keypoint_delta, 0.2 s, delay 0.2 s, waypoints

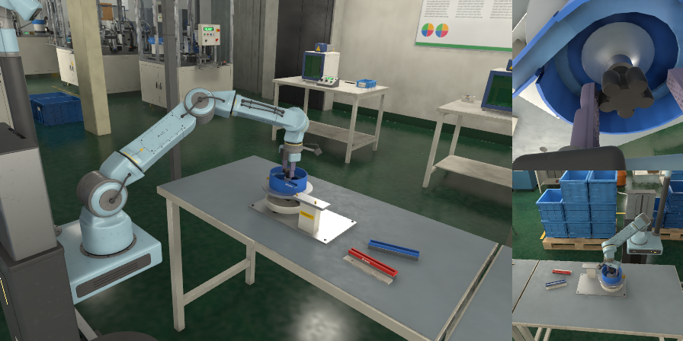R 146 504 1224, 0 100 0, -32 0 95, 57. Base. Camera 661, 1 38 93, 100 -4 0

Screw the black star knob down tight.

R513501505538500522461500479 B500500500
